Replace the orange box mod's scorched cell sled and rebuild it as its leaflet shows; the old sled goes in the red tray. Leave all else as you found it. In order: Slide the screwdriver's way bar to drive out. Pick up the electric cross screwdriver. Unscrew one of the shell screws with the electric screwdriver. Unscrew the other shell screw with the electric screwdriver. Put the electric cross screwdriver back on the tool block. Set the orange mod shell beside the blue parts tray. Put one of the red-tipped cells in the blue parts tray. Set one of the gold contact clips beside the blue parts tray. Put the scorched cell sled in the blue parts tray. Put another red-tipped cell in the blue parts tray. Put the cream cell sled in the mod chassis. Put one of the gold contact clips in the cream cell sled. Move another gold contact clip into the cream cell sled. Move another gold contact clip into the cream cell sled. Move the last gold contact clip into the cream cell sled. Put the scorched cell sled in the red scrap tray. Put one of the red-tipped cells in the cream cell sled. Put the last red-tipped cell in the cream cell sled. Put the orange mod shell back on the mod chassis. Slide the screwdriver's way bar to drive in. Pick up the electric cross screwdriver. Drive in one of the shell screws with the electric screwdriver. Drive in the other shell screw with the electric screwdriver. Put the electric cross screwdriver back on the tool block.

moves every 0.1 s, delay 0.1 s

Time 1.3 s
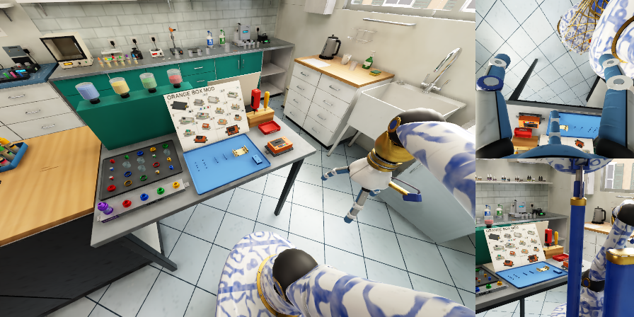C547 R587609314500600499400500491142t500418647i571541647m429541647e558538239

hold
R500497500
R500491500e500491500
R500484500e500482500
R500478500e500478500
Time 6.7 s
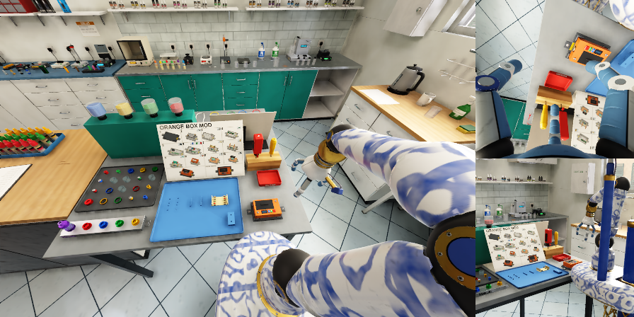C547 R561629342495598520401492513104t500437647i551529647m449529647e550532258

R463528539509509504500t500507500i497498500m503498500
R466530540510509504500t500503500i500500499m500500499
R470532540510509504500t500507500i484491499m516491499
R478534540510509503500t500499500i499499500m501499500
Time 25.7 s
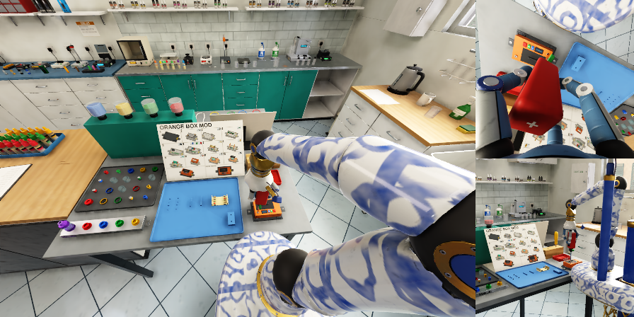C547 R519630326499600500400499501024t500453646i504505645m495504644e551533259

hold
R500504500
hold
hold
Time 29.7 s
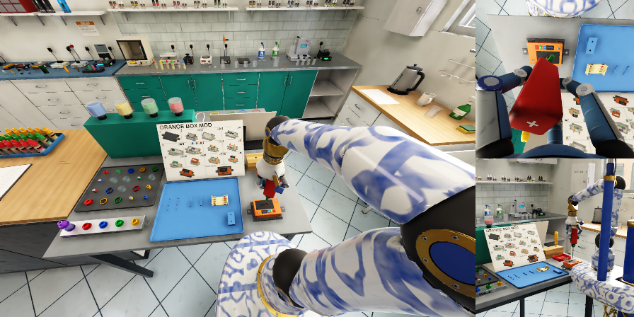C547 R529624334498600500411498545024t500453646i504505645m495504645e549532260

R526498520501532499500
R522499518501528499500
R516502512500519499500
R510506507500511500500
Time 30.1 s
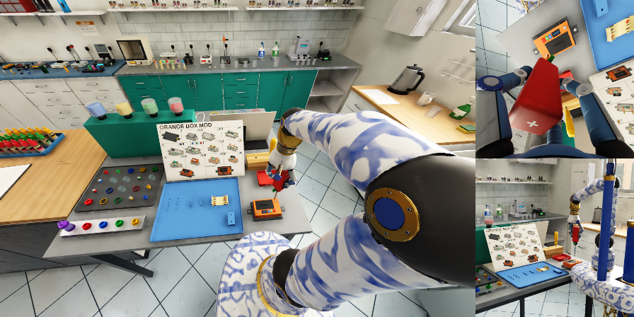C547 R541624343499600501442498581024t500453646i504505645m495504645e543531266

R504504503500505500500
hold
R500499500
hold
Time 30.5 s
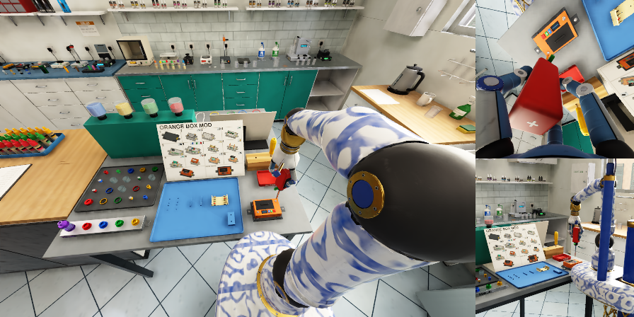C547 R543625345499600501451499587024t500453646i504505645m495504645e541531269

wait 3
R500502499
R500506499
R500506499
R500503499500500501500
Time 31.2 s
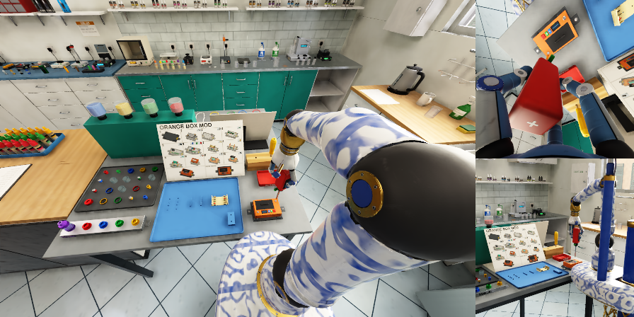C547 R543627345499600501450499587024t500453646i504505645m495504645e541531269

R500501499
hold
hold
hold
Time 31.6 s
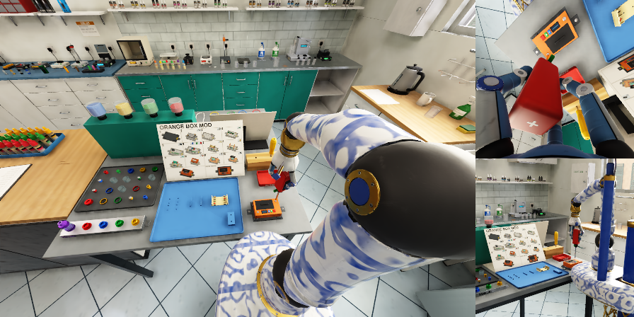C547 R543628344498600501450498587024t500453646i504505645m495504645e541531270

R500500500
R501504500
R501506500499500499500
R500505500
R500505500
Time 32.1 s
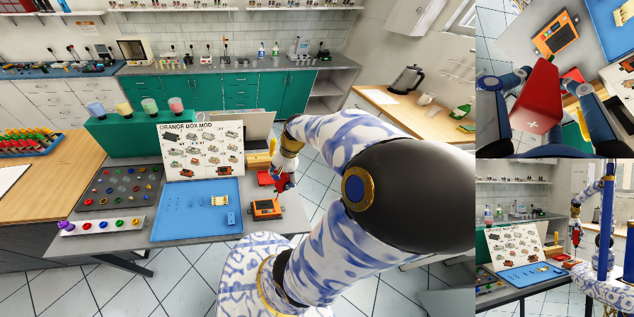C547 R543630345499600501450499587024t500453646i504505645m495504644e540531271

hold
hold
hold
hold
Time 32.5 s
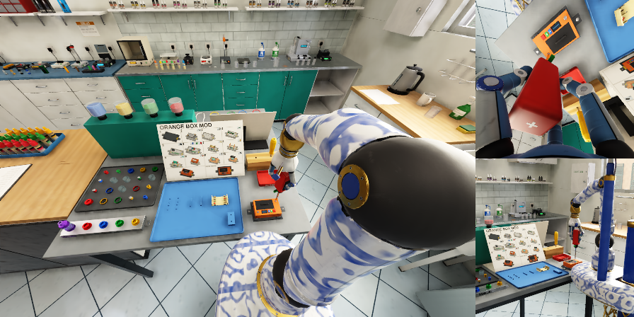C547 R543630345499600501450499587024t500453646i504505645m495504644e539531271

hold
hold
hold
R500504499
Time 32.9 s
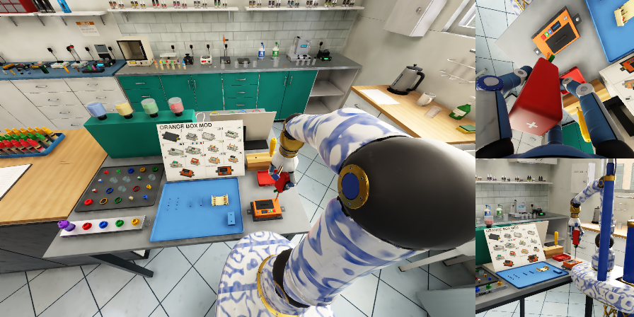C547 R543629345499600501450499587024t500453646i504505645m495504644e539531271

hold
hold
hold
hold
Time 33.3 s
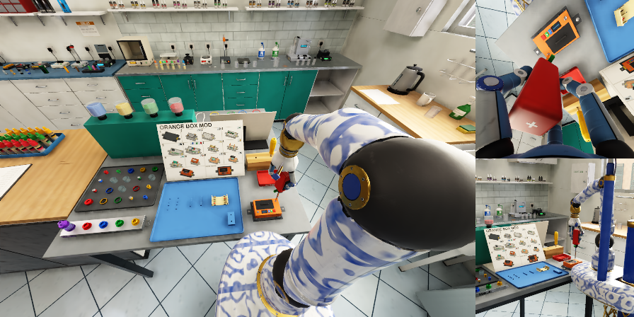C547 R543629345499600501450499587024t500453646i504505645m495504644e540531271

R500504500
hold
R500504499
R500504499
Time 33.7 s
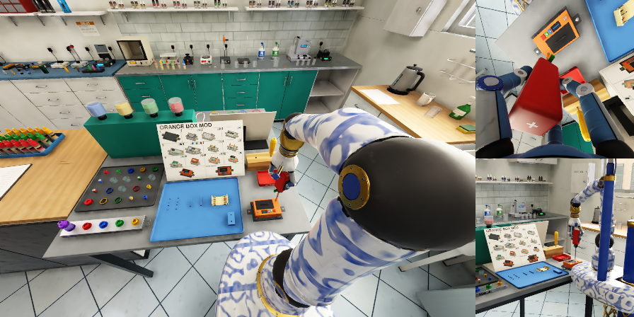C547 R543629345499600501450499587024t500453646i504505645m495504644e540531271

R500503499
hold
R500504500
hold
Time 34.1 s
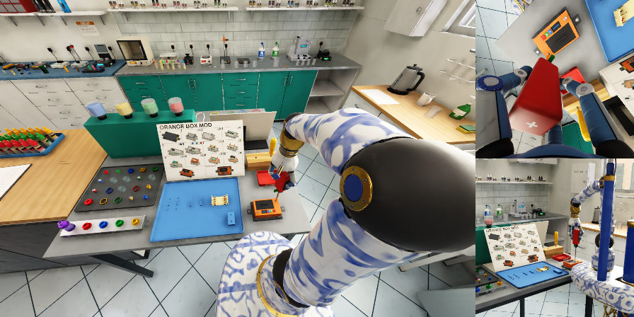C547 R543629345499600501450499587024t500453646i504505645m495504644e540531271

hold
hold
hold
R500503499
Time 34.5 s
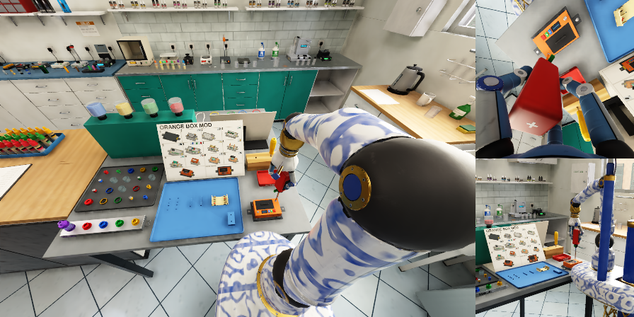C547 R543629345499600501450499587024t500453646i504505645m495504644e540531271

hold
R500503500
hold
hold
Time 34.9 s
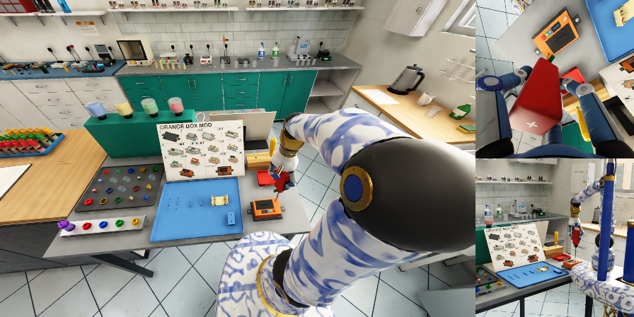C547 R543629345499600501450499587024t500453646i504505645m495504644e540531271

hold
R499493502500498500500
R496484507500495500500
R488482522500487500500
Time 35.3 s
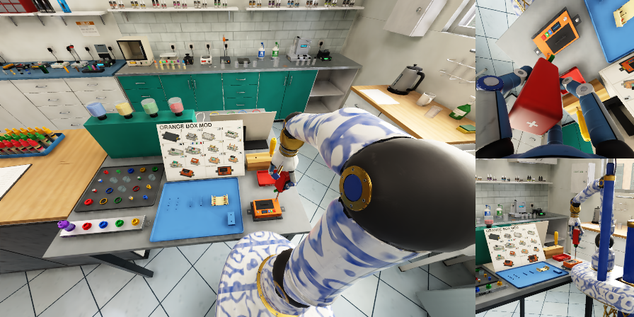C547 R543628345499600500449499586024t500453646i504505645m495504645e540531270

R480484537500478500500
R474486548500473500500
R473486551501471500500
R475488551501470500500
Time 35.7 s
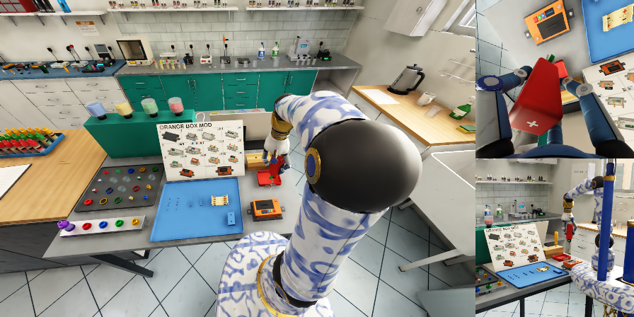C547 R535621359499600500427499568024t500453646i504505645m495504645e532533282

R477490551501471501500
R482494549500473501500
R488498546501475500500
R492502545501476500500
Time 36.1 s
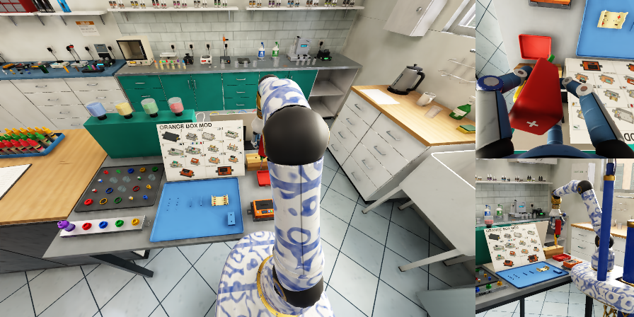C547 R525617384498600499403499526024t500453646i504505645m495504645e522543306

R495503541501478500500
R498503532501484500500
R499502522501489500500
R500500511
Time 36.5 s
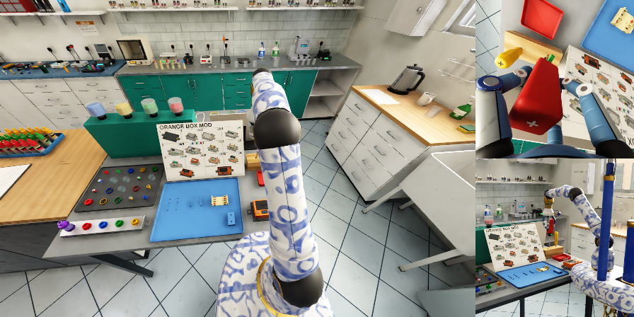C547 R523618400499600499400499498024t500453646i504505645m495504645e522554320

R500499503501499500500
hold
R501498499501500500500
hold
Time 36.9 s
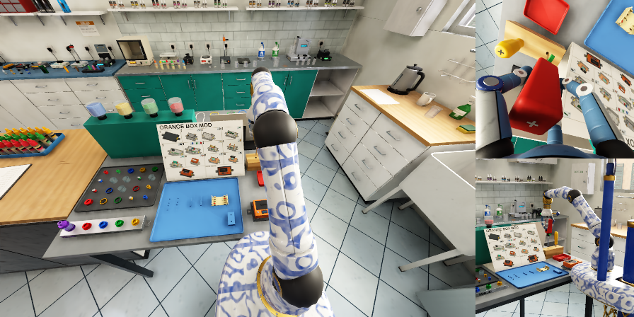C547 R522618402498600499400498495024t500453646i504505645m495504645e522554321

hold
hold
R501504500
R501508501500499499500
